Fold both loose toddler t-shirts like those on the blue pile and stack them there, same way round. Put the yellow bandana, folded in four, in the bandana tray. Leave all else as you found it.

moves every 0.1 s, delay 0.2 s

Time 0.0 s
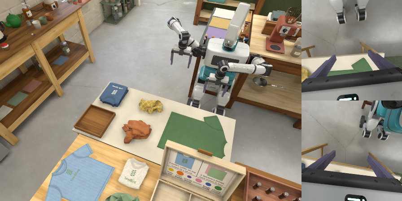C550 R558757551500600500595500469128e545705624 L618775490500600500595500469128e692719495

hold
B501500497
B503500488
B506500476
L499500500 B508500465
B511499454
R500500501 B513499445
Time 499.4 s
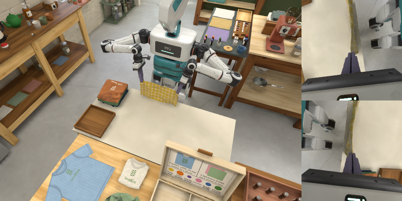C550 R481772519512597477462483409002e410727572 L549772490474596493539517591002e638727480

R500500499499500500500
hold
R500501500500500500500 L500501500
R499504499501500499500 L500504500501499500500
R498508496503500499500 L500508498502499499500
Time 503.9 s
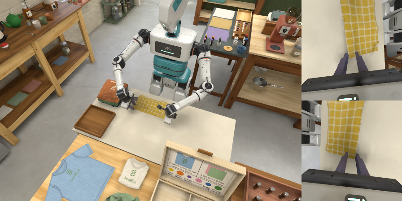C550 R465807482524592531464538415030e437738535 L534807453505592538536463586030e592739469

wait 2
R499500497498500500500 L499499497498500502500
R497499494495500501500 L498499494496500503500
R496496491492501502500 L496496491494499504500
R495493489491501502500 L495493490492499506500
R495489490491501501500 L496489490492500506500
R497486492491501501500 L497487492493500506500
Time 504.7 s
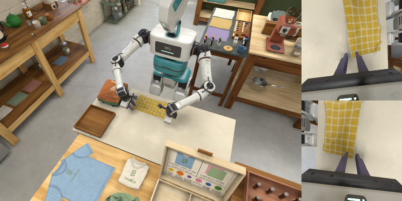C550 R464806479522595522463529412030e434738537 L533806450500595532537471588030e595739469

R498486495492502501500 L497485495495501506500
R500487498493504501500 L498486498496503505500
R504488503494506500500 L498488500497505505500
R508489507495507499500 L497490501497506504500
R509491510496506499500 L497491501498506504500
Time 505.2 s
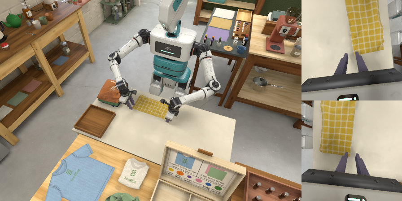C550 R463799476521598507458515410030e428735543 L531799447490597521542485590030e603737469

R509492511496505500500 L497491501499505503500
R509492511497505500500 L498492502499504503500
R509492511497505499500 L498493503498504503500
R510493511497504499500 L498493503499504503500
R510493511498503500500 L497493502499504502500
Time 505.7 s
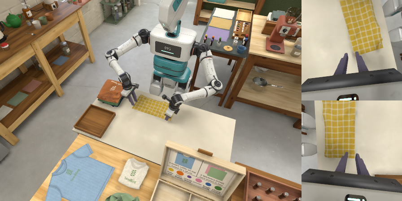C550 R467794482521598496449508415030e421735551 L530794448486597518551491585030e606735469

R509493511498504500500 L497493502499504502500
R509494511498504500500 L498493503499503502500
R507495509498503500500 L499494502499502502500
R505496506 L499496501499502502500
R503498503500501499500
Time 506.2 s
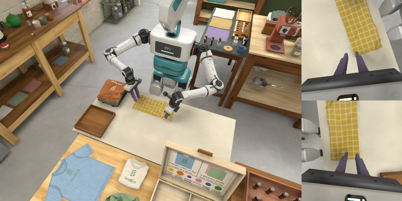C550 R472790487521597490443504418030e418735557 L529790449483597517557495582030e607734469

hold
hold
L500500500
R501500501500500500516 L499500500500501500516
R504500504500503500500 L496500500500503500500
R509500507499507500500 L493500499500507500500
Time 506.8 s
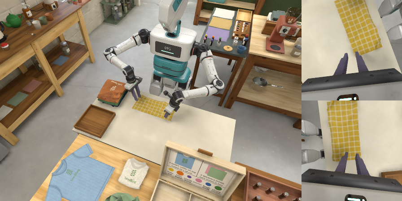C550 R474789489522597489441504419030e417735558 L528789449482597517559497581030e608734469

R515500510499511500500 L488500499500511501500
R519500513499514500500 L486500500500514501500
R521500513498516500500 L485500501500516501500
R520500512498516500500e503501496 L485500502500516502500
R520500510499516500500e504500492 L485500503500516502500
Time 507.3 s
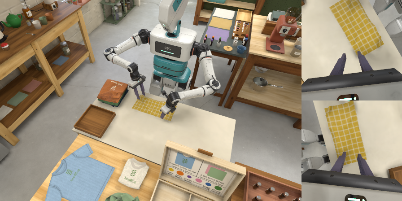C550 R480789493519597484429503429046e417736559 L524789449484597520571497571046e602734468

R520500508499516500500 L485500504500515502500
R518500506499516500500 L485500504500515501500
R517501504499515500500 L486500505500516501500
R517501503500516500500 L486501507500516501500
R518502502500516500500 L487502509500515500500
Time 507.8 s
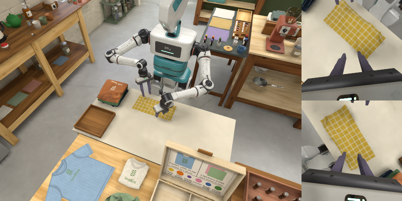C550 R491789499512596476410500456046e420738555 L514789451488596525590499544046e590733468

R518504501500516500500 L487503511500515500500
R518505500500516500500 L487505512499516500500
R517505500500516500500 L488506513499516500500
R516506500500516500500 L488505514500516500500
R514506499500516500500 L490506514500516500500
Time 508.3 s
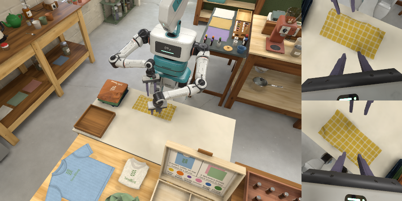C550 R501791499504596473401500485046e429742545 L507791457496596527599500515046e579732469

R513507498500515499500e516501486 L491507513500515501500
R512509498500515499500e514496486 L493509513500515501500
R510510496500516500500e516500487 L493511514500516500500
R509514494501516500500e516500488 L494514515499516500500
R508517493501515500500e514498489 L495516515499515500500
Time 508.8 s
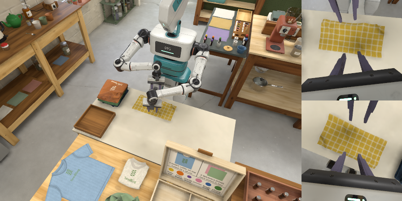C550 R508795499496596473401500515046e438744536 L502795464504596527599500485046e571732471

R504515493501512500500e509500493 L498515512499512500500
R501511494500509499500 L500512508499509500500
R500506497 L500506504
R500501499500501500500
L500500500
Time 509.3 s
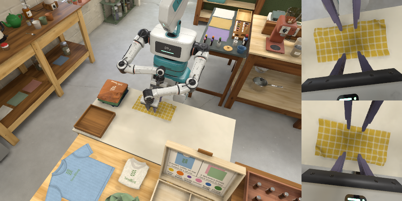C550 R511803495491597476407500537046e445744532 L501803470510596524593500462046e566735474

hold
hold
R500502500 L500502500
R500505500 L500505500
R499509500 L500508500
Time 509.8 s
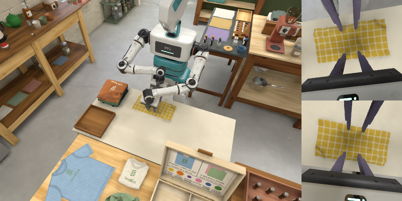C550 R511803495490597476407500537046e445745532 L501803470510597524593500463046e566736474

R499511500 L500510500
R500511500 L500511500
R501510500 L500511500
R500508500 L500509500
R500506500 L500506500
